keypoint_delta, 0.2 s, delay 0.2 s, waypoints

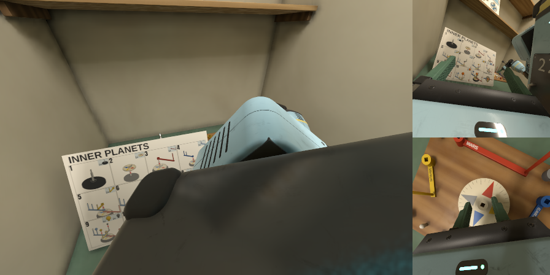R 239 493 675, -39 89 25, 53 0 85, 45. L -183 370 -52, 2 -29 96, 98 -18 -7, 110. Base. Head -80 37. Camera 551, 0 59 80, 100 0 0

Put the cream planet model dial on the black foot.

R500515500500500500500500500 L500500501 B500500500
